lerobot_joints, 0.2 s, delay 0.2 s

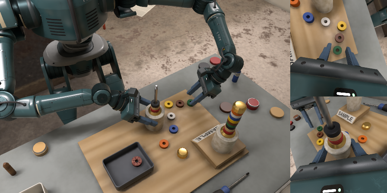R joints 59 14 -85 97 -141 36 -155, 448 168 70, 34 77 -53, 92 -40 1, 71. L joints 75 70 -91 83 -59 79 -103, 420 352 51, -18 -53 -83, -95 32 0, 46. Torso joints 366. Base. Camera 932 -81 784, -60 27 -75, 40 92 0
{"right_j1.pos": 59.4, "right_j2.pos": 14.5, "right_j3.pos": -84.8, "right_j4.pos": 97.1, "right_j5.pos": -141.2, "right_j6.pos": 35.9, "right_j7.pos": -154.8, "right_grip.pos": 65, "left_j1.pos": 74.8, "left_j2.pos": 69.6, "left_j3.pos": -91.2, "left_j4.pos": 83.1, "left_j5.pos": -58.7, "left_j6.pos": 79.2, "left_j7.pos": -102.7, "left_grip.pos": 42, "t1.pos": 365.6, "forward.pos": 0.0, "left.pos": 0.0, "turn_left.pos": 0.0}

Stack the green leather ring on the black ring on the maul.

{"right_j1.pos": 59.2, "right_j2.pos": 14.5, "right_j3.pos": -84.7, "right_j4.pos": 97.1, "right_j5.pos": -141.5, "right_j6.pos": 35.8, "right_j7.pos": -154.8, "right_grip.pos": 56, "left_j1.pos": 72.6, "left_j2.pos": 68.5, "left_j3.pos": -91.6, "left_j4.pos": 81.5, "left_j5.pos": -58.8, "left_j6.pos": 77.3, "left_j7.pos": -104.3, "left_grip.pos": 42, "t1.pos": 365.6, "forward.pos": 0.0, "left.pos": 0.0, "turn_left.pos": 0.0}
